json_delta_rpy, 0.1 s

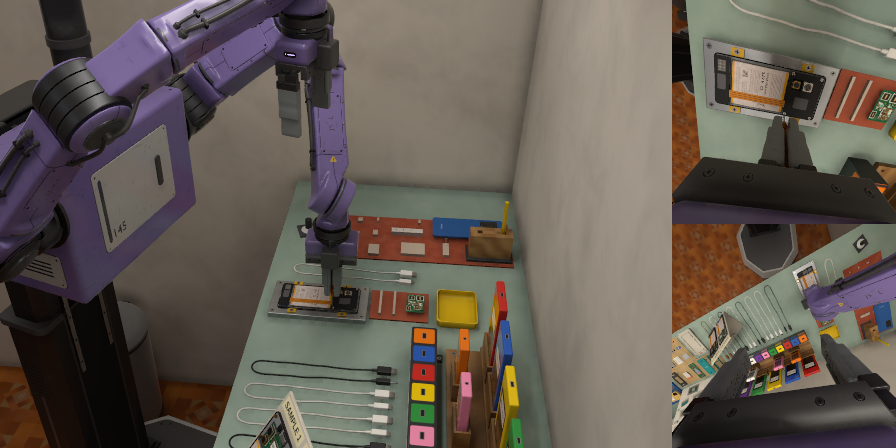R 419 60 493, 0 0 -100, 0 100 0, 94. L 410 175 73, 0 0 -100, 95 30 0, 7. Base. Camera 837 -819 955, -32 76 -56, 92 39 0

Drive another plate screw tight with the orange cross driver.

{"left": {"position": {"x": -0.2, "y": 0.1, "z": 1.0}, "rotation": {"roll": 0.0, "pitch": -0.2, "yaw": -11.4}, "grip": 0.00}}
